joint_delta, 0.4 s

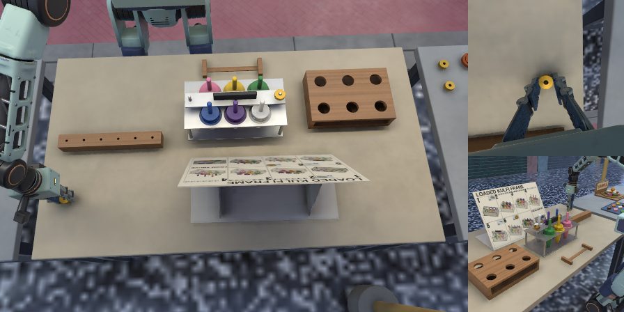R joints 23 69 0 56 0 55 -29, 633 -258 25, 0 0 -100, 10 -100 0, 28. Torso joints 405. Base. Camera 866 207 1022, -32 2 -95, 5 100 1

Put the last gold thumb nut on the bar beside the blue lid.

R497442517588481470436493 B500500500
